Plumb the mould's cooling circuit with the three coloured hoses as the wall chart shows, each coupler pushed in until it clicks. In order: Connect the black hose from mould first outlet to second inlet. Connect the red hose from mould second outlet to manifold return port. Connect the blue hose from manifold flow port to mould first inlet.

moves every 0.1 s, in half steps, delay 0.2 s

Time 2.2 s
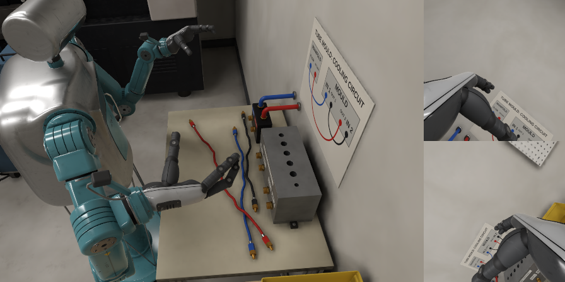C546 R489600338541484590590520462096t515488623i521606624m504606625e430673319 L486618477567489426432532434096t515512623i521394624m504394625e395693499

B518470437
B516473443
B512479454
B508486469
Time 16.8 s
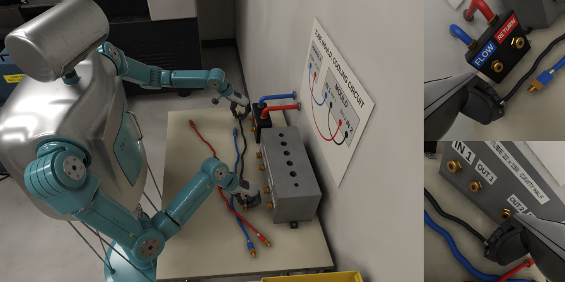C546 R516726391498600498600502497012t516533624i521560625m503560625e441691343 L519726505498600503400498507013t515467624i521439625m504439624e425677519

R496460499501488484500e497496468 L491460496497512474500t502476490
R493442497502480479500 L488442492495518464500
R493438495504470479500 L487438484491526465500
R494444493506462480500 L488444474489534470500
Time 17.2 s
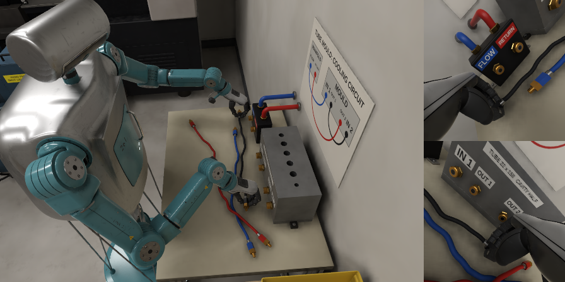C546 R516720391506600498600494504012t515533624i521560625m503560625e440691337 L518720504511599501401511513013t515466624i521439625m504439624e416676523

R496456489507454484500 L493456465491542475500
R495466487506450489500 L491466459490544484500
R495472487505450493500 L491472457492544489500
R495476487505450495500 L492476455492544491500
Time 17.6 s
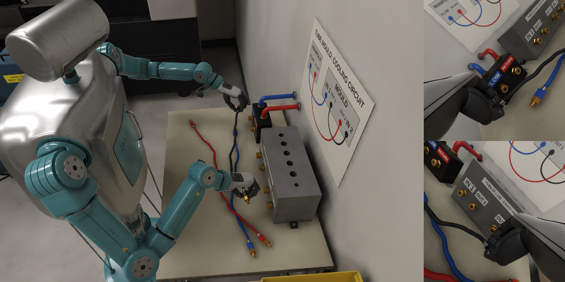C546 R515709389519598506593481532012t515533624i521560625m503560625e439687322 L516709498530595489413532537013t515466624i521439625m504439624e412668531

R495478485507448494500 L494480452492546493500
R495480485507448494500 L492482444492546493500
R494484483505450497500 L491482437492546493500
R494488481505450497500 L490486431494546493500
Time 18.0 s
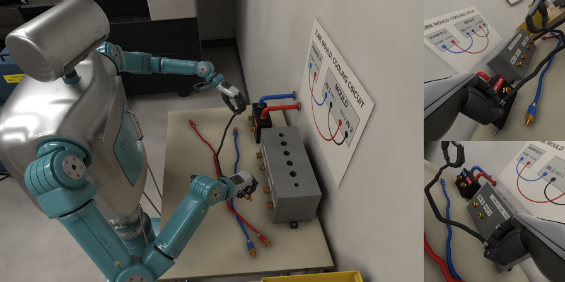C546 R513704387519597517573475564012t515533624i521560625m503560625e441677308 L514704487530592474431539561013t515466624i521439625m504439624e416668530

R495494477505448497500 L489492420495546495500
R495496475504448497500 L488498413495544497500
R493500475502450498500 L486500405498544498500
R491502477502450500500 L485504399502544500500
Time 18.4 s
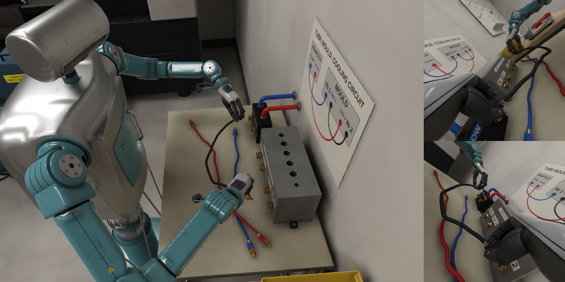C546 R512702384515596525548471583012t515533624i521560625m503560625e444669302 L512702473524590462454545577013t515466624i521439625m504439624e423672525

R491506477498452500500 L485508391508540500500
R491512475492458500500 L484514385517536503500
R489522478485468499500 L482520387527528502500
R490528480482476500500 L484526397531520504500
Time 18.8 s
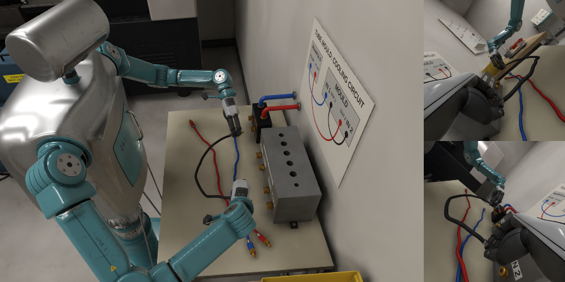C546 R510703378505596529511471595012t515533624i521560625m503560625e449666303 L508703448510591459483542589013t515466624i521439625m504439624e438675512

R491538486480484500500 L487534421533512503500
R494544491480492500500 L492542444533506501500
R495540497484498499500 L495538466525502501500
R498528498487500499500 L496528480516500501500
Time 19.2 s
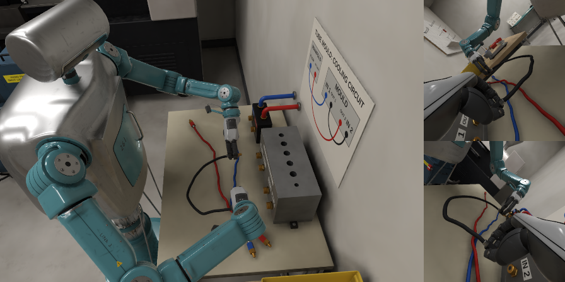C546 R507710374502599516495484599012t515533624i521560625m503560625e452666305 L505710429503598481495519598013t515466624i521439625m504439624e448675501

R498516500 L498516492
L500506498504500499500
hold
L500498500500500500500
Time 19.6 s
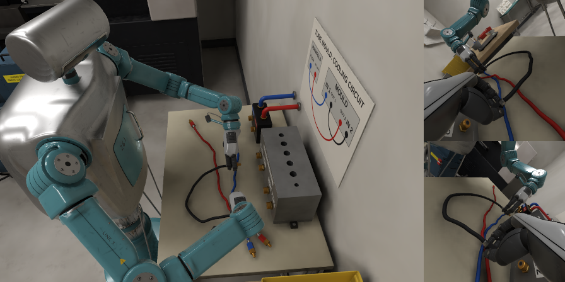C546 R507715373502600509495491599012t515533624i521560625m503560625e452666306 L504715426503600491496509600013t515466624i521439625m504439624e450675498

L502500500
R508498507m501491496 L509498494
R517498515 L518498486
R528498525 L528496478
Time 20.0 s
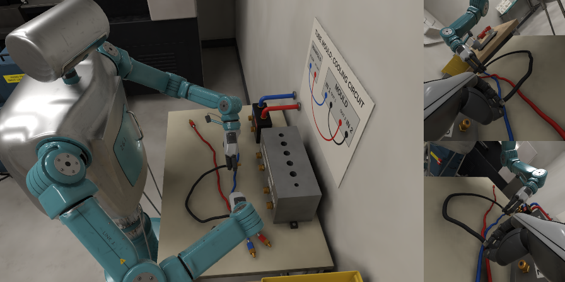C546 R507715373502600509495491599012t515533624i521560625m503560625e452666306 L505716426503600492496508600013t515466624i521439625m504439624e451674497

R534498528498502500500 L534496477498498500500
R538496525 L537496480
R539498518 L538496486
R535498511 L535498493
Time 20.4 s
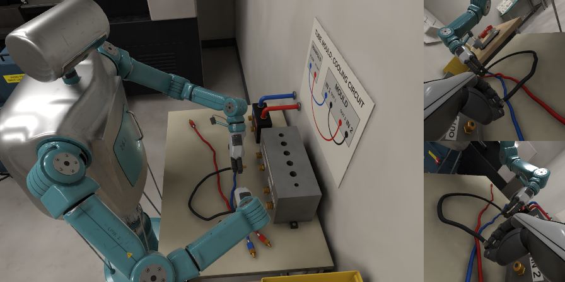C546 R513715378502600508495492600012t515533624i521560625m504560625e458666313 L511715421502600491495509599013t515466624i521439625m504439624e456673491

R529498504 L530498498
R521498502 L522498499
R516500501 L515500501
R513500501 L512500499
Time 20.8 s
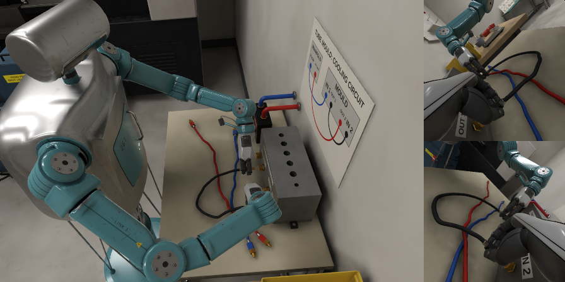C546 R520714380502600508496492600012t515533624i521560625m504560625e462665319 L518714420502600491495509599013t515466624i521439625m504439624e460670486

R512500499 L513500501
R512500499 L513498501
R510500500 L510500500
R508498500
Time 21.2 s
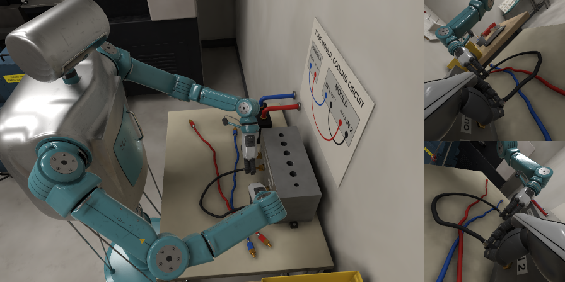C546 R523715381502600508496492600012t515533624i521560625m504560625e464664321 L521715420502600491495509599013t515466624i521439625m504439624e461669484

hold
hold
hold
hold
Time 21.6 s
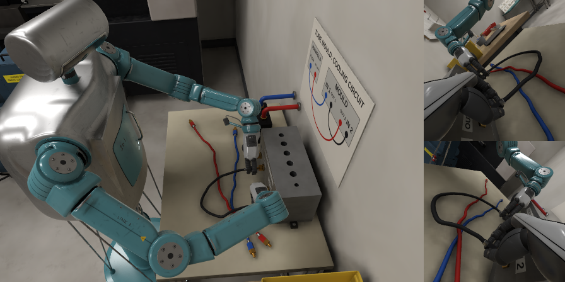C546 R524714381502600508495492600012t516533624i521560625m504560625e464664322 L521715420502600491495509599012t515466624i521439625m504439624e461668484

R510500498t504537482i499479491m501487493 L511498504t502466483i499522491m501511495
R513498495t505541478i498476489m501485492 L516498507t503462479i499524489m501512494
R517498494i496475488 L520500506t503461479i500526488m501514494
R522498495t504542477 L522500508
R523500493m500484492 L524498509
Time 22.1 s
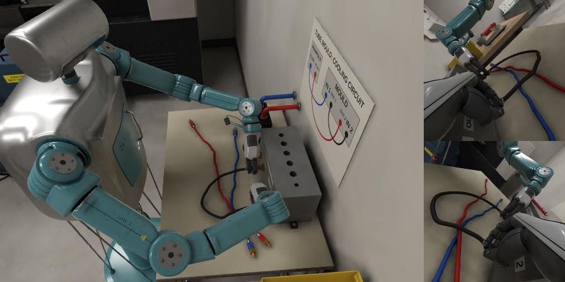C546 R524714380502600508495492600011t517533624i525558625m505560624e465664323 L522715420502600491495509599011t516465623i521439625m504438624e462667483

R527500492 L529500510
R531500491 L533500511t505462479i499527487m500514494
R532500489t503540478i496474487m498485494 L531500512
R526500486 L523502513
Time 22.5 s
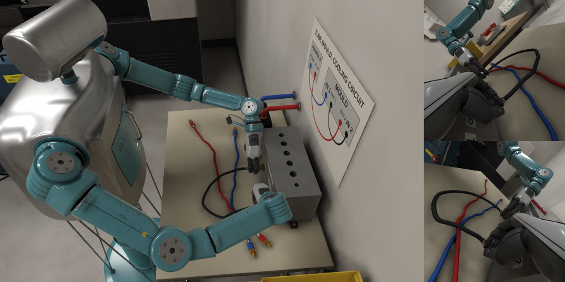C546 R526715380501600508494492599011t519534624i524560625m507561625e467663325 L524714421502600491496509599011t517464623i520438625m505437625e464666481

R518500486 L518500517t502465480i497529486m500516492
R518500488 L517500515
R519500494 L518500508
R518500498 L519500504
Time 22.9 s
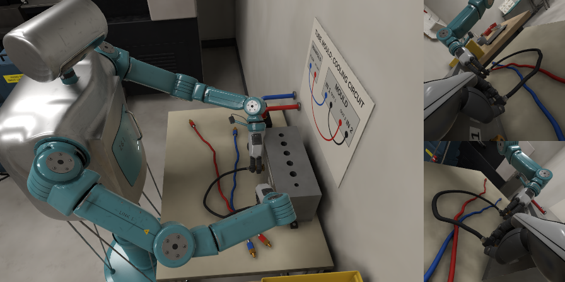C546 R528714379501600509494491599011t518537623i522562626m505563626e468662326 L526714422502600490496510599011t519462623i522437626m504436626e464665480

R515498501500504498500 L516500501
R511498502 L512498499
R504498501 L508498500
R500498502 L504498501t502463480i499528487m501514494
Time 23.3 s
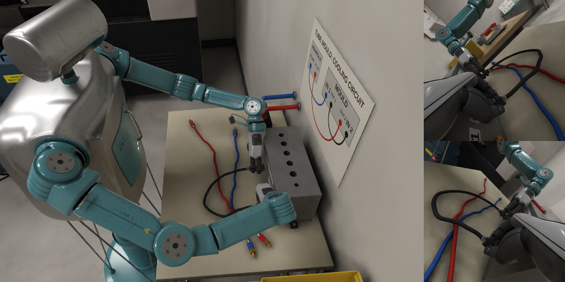C546 R528714380501600508494492600011t519537623i521562626m505562626e468662326 L526715421502600491496509600010t519463623i521438625m503437625e464665480

R498498500 L500498500
R498498500 L500498500
hold
hold
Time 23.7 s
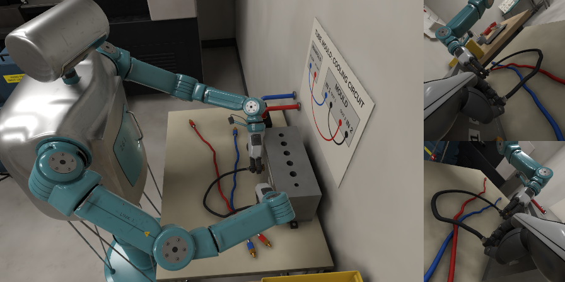C546 R528714380502600508495492600011t518537623i521562626m505562626e467663324 L525715421502600491495509599011t517463623i520438625m503437625e463666481

R496498503 L500498498
R495500503 L495498497
R493500504 L491500496
R491498504 L489500496t505463479
R491498504
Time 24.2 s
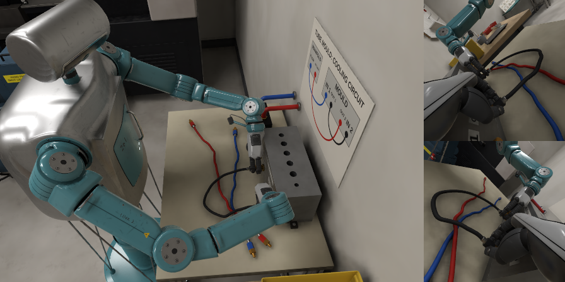C546 R528714380502600508496492600011t517537623i521562626m505562626e466663324 L525714421503600491495509599011t516464623i520438625m503438625e463667482

R491500504 L491500496
hold
hold
R498498500500500500500
hold
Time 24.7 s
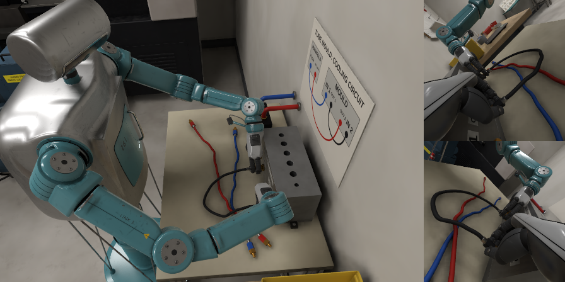C546 R527714380503600508496492600011t517536623i520562626m505562626e466663324 L525715421503600491494509599011t516464623i519438625m503438625e463667482

hold
hold
R498498500 Lt507462478
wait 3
R494498501t503528487i499479492m500489495 Lt505472487i501520492m501510496
R493500504500498502500t501509497i500494498m500497499 L493500497t501491497i500506498m500503499
R493500506t500499500i500501500m500501500 Lt500501500i499499500m500499500
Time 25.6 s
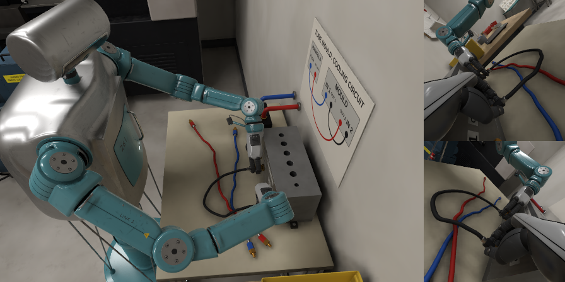C546 R528714380502600508496492600011t517536623i521562626m505562626e466663324 L525715421503600491494509599011t516464623i519438625m503438625e463667482

Rt500499500i501502500 L493500497t500501500i499499500m500499500
R496500503500500500500t501500499i500502500m500502500 Lt500501500i500498500m500498500
R498498500t501500499i500503500m500503500 L500500498t501501500i500498500m500497500
R487492499t501496500i500506500m500506500 L496492501t501506500i500494500m500494500
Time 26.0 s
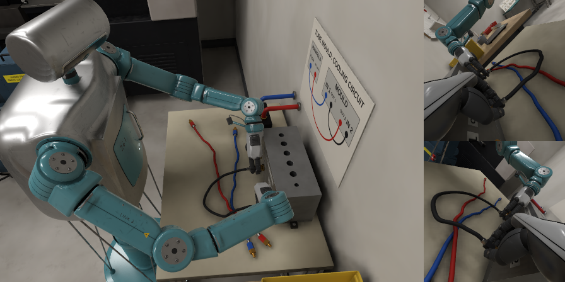C546 R527714381502600508495492600016t516532624i521563626m504563626e466663324 L524714420503600491495509599016t515467624i519437626m503437626e463667482

R473480498t500490500i500508499m500508499 L486478503t500512500i501492500m501492500
R456458493t499490500 L477458505i501494500m501495500
R445442489502504500500t499494501i500503500 L472444514500494500500t499505500
R454450483506512499500m500501500 L467450540500476500500i501500500
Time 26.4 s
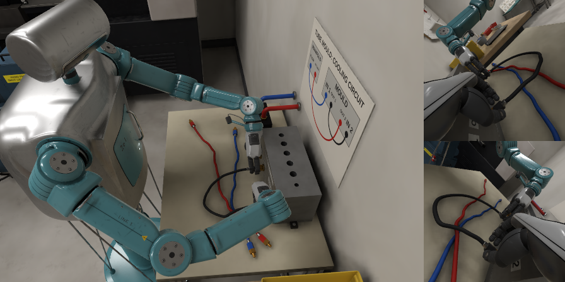C546 R524712380502600508495492600026t517528624i521569625m504569626e464664321 L523712421503600491495509599027t516473624i520431625m503431626e462667484

R473466477510518498500 L463466565498458498500i501500500
R489482478512522498500t499501500i501499500 L463484577495450497500
R497494478512524498500 L465494579496448499500
R501502477510524498500 L469500576498448498500
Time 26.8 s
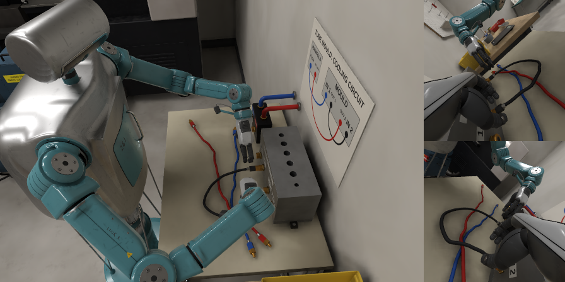C546 R515701376505599513505487599036t516521625i521572625m504572625e455664307 L515702431506599491474510596035t515478624i521429626m504428626e451671503

R501504477509524496500 L471502574498448498500
R502504479511524496500 L469504576498448498500
R502506479511524496500 L469506576498448498500
R502506479509522496500 L471506576497448496500
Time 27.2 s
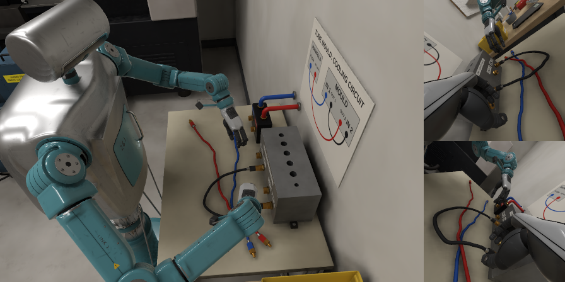C546 R515702372510598519523479595035t515522625i521571625m504572625e447665301 L509702447511599493439513578035t515478624i521428626m504428626e435673517

R502506479509522496500 L471506576497448496500
R501506477511524496500 L471506576498448498500
R499508478511524496500 L471508576498446498500
R499510478511524496500 L471510576498446498500
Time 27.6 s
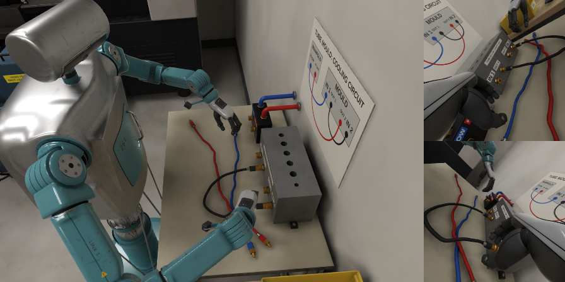C546 R516703368517596524538471588035t515522625i521571625m504572625e440666296 L502703464516599495414516549035t515478624i521428626m504428626e418673525

R502510479509524496500 L471510576500448498500
R504510481509524496500e474496485 L471512576500448498500
R512512481511524496500 L471514576498446498500
R526514480511524496500 L471514576498446498500
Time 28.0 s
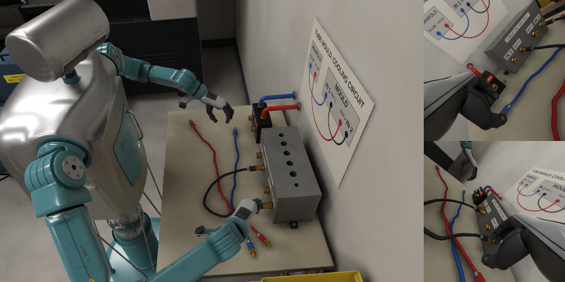C546 R516705363524593528552463577035t515522625i521571625m504572625e433666292 L496705480518598500402518513035t515478624i521428626m504428626e405673528

R547512482509522496500 L472514573500448498500
R579510487507518496500 L478512560500458498500
R605508492506514499500 L483510544500468498500
R605506496504510499500 L488508531500478500500
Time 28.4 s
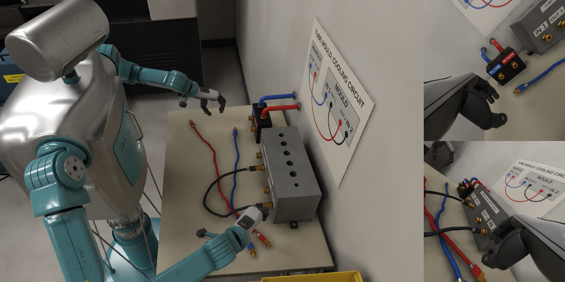C546 R524707359532590530562456565035t515522625i521571625m504572625e434670296 L490707496519598506405520475035t515478624i521428626m504428626e394675526

R592502499502508498500 L492506520500486500500
R569500500 L495504513500490500500
R547500500500502498500 L497502507
R526500499500502500500 L499500504500498502500
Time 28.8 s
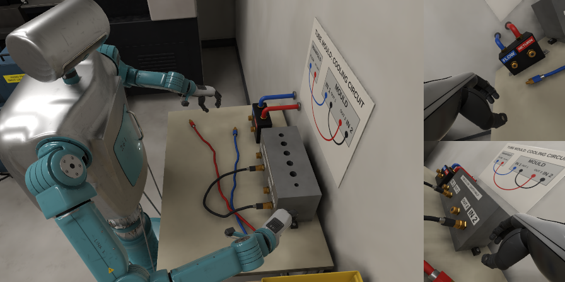C546 R543708359534589531566454559035t515522625i521571625m504572625e445672305 L488708502519598508410521462035t515478624i521428626m504428626e392676524

R508500500
L500500500
hold
B499500500
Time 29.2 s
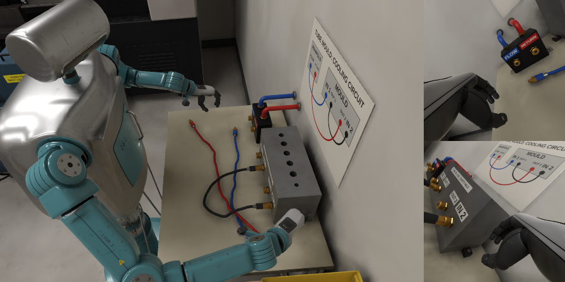C546 R550708359535589531567454558035t515522625i521571625m504572625e450672310 L487708503518598508411520460035t515478624i521428626m504428626e392676524

B490498500
B476496501
B463494502
B456493502
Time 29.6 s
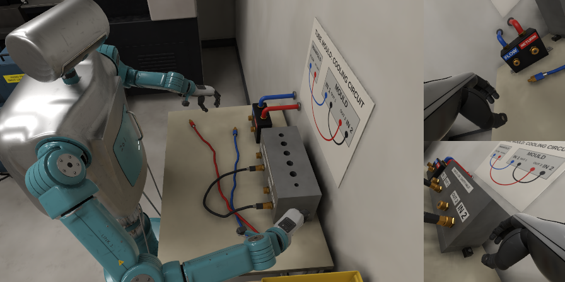C546 R548709358534589530567454558035t515522625i521571625m504572625e445672309 L485709502518598508411520460035t515478624i521428626m504428626e387677523

B459493501
B472495501
B489498500
L506504501500500500500
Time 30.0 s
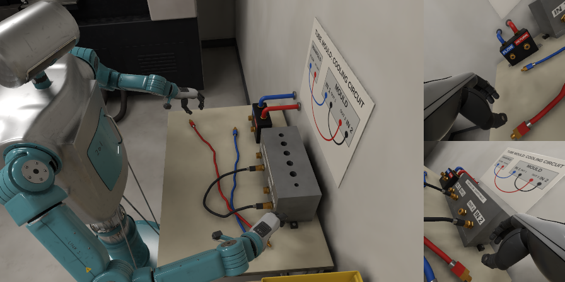C546 R529708355535589531567453558035t515522625i521571625m504572625e429672306 L465708499518598509411520459035t515478624i521428626m504428626e370677519

hold
L500500500
hold
hold
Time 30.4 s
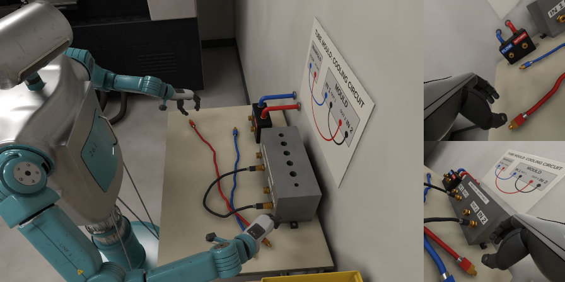C546 R529708355535589531567454558035t515522625i521571625m504572625e429672305 L465709499518598508411520459035t515478624i521428626m504428626e370677519

hold
hold
hold
R498506502495500505500 L500506498498500502500
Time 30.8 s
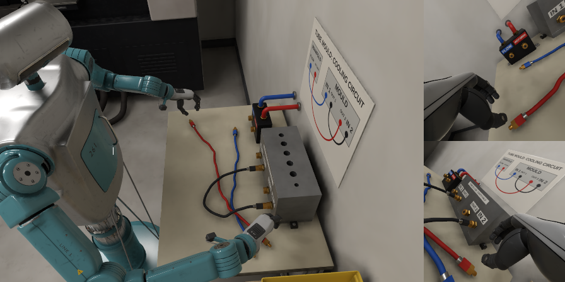C546 R529708355535589531567454558035t515522625i521571625m504572625e429672306 L465709499519598509411520459035t515478624i521428626m504428626e370677519

R499512506488502513500 L501512496497500507500
R500520510480504523500 L501522494497502513500
R499530513474506530500 L500530492494502520500
R499534515468506533500 L500534492494502522500
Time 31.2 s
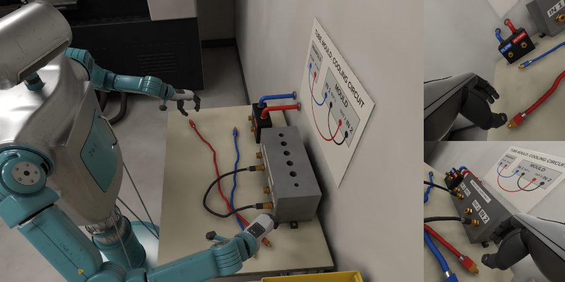C546 R528710356529592525570462560035t515522625i521571625m504572625e432669306 L465710498515599507410517459035t515478624i521428626m504428626e371677519

R499536515468506533500 L500536492494502520500
R498532511475504528500 L501534494495502515500
R497530507482504520500 L501530494496502511500
R498528502490502510500 L501528496497500507500
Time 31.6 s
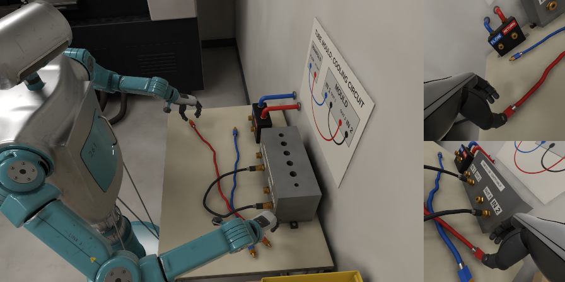C546 R527717357509599505578489562035t515522625i521571625m504572625e439666312 L464717496502600504408503460035t515478624i521428626m504428626e376678518

R500528502495500503500 L500528498
R500526502 L500526500
R498522500 L498522500
R498514500 L500512500
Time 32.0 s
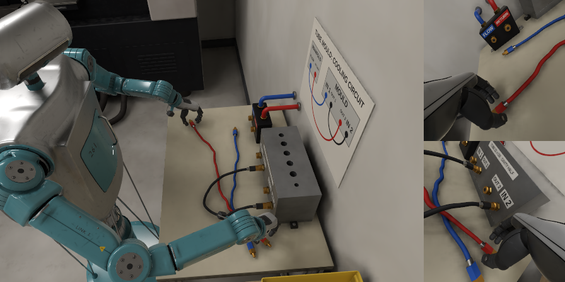C546 R526723358500600496579502561035t515522625i521571625m504572625e443665318 L464723495496600502408497461035t515478624i521428626m504428626e377680516

L500504500
R500504500
hold
Rt500503500i500498500m500497500 Lt500498500i500503500m500503500
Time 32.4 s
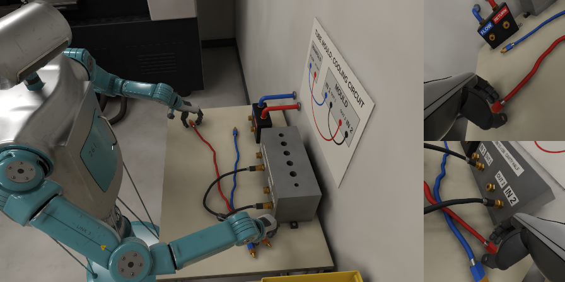C546 R526726358500600496579502561034t515522625i521570625m504572625e443666319 L464726496497600502408498461035t515478624i521429625m504428626e376681515

Rt500505500i500496500m500495500 Lt500496500i500505500m500506500
Rt500505500m500495500
Rt500505500i500495500m500495500 L498504498t500496501i500505500m500506500
Rt500505500i500495500m500495500 Li500505500m500506500
Rt500505500i500495500m500495500 Lt500496500i500505500m500506500
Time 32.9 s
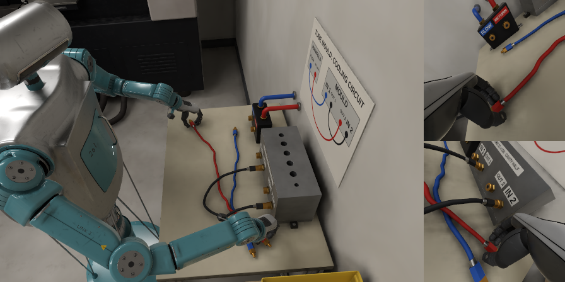C546 R527726358500600496579502561024t515528625i521567625m504566625e443666319 L465726496497600502408498460025t515474624i521433625m504435626e376681515

Rt500505500i500495500m500495500 Lt500494500i500506500m500506500
Rt500500499i500495500m500499500 Lt500494500i500506500m500506500
Ri500494500 Lt500500499i500506499m500501499
Rt501511497i499495498m500496498 Lt500493498i500504499m500504498
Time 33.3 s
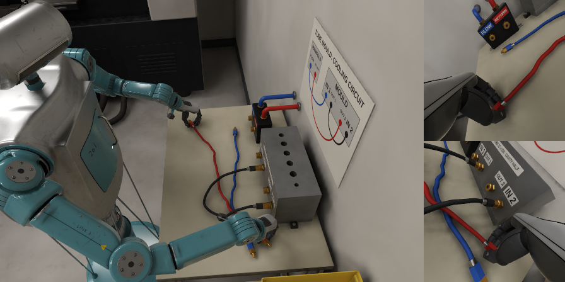C546 R527726358500600496579502561018t515530625i522563626m504563626e443666319 L465726496497600502408498460017t515471625i521438626m504440626e376681515

Rt502522494i499490496m500492497 Lt501483495i499509497m501507497
Rt503529490i499485494m500490496 Lt502473491i499514494m501509496
Lt503471489i499516493m501510495
Rt502526490i499484494
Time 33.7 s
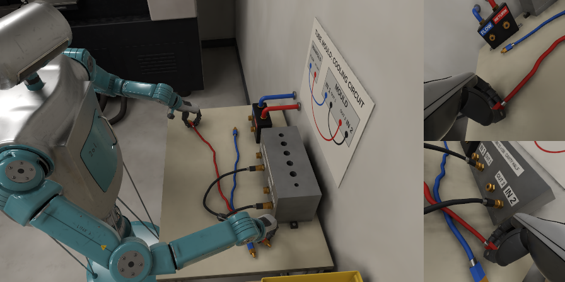C546 R527726358500600496579502561015t515532624i521562625m504562625e443666319 L465726495497600502408498461015t516470625i521440626m504441626e376681515

Rt502525490
hold
hold
R496490499502500500500 L500488500500502500500
